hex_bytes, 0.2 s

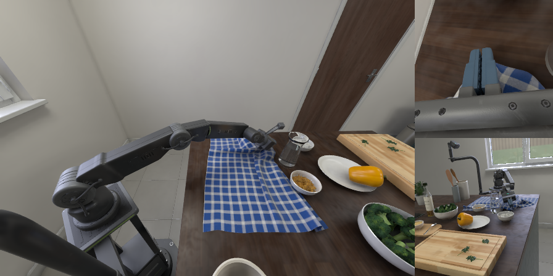R 335 447 568, 75 53 39, 38 14 -92, 2. Camera 492, 0 59 81, 100 0 0

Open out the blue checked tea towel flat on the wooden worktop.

80080080080080080093A
